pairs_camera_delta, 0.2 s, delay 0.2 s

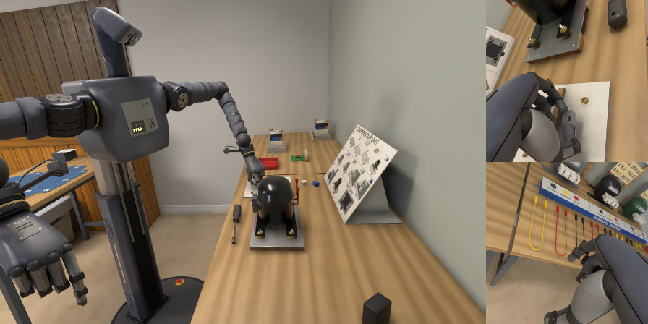R -292 205 429, 9 94 32, 87 8 -48, 55, tips 15 -1 124, 15 94 125, 6 43 74, -10 40 66, -21 39 59. L 53 110 1238, 8 94 32, -45 -25 86, 9, tips 18 -30 107, 18 -63 108, 6 -45 64, -10 -43 57, -22 -41 52. Base. Camera 538, -8 -94 -32

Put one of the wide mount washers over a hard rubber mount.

R: position x=+0 y=+0 z=+0 thumb thumb_x=+0 thumb_y=+0 thumb_z=+0 index index_x=-1 index_y=+1 index_z=+0 middle middle_x=+0 middle_y=+0 middle_z=+0 ring ring_x=+0 ring_y=+0 ring_z=+0 little little_x=+0 little_y=+0 little_z=+0 | L: position x=-1 y=-3 z=-1 grip=-3 thumb thumb_x=+0 thumb_y=-1 thumb_z=-1 index index_x=+1 index_y=+3 index_z=-1 middle middle_x=+0 middle_y=+0 middle_z=+2 ring ring_x=+0 ring_y=+1 ring_z=+3 little little_x=+0 little_y=+0 little_z=+1 | base forward=+0 left=+0 turn_left=+0.0
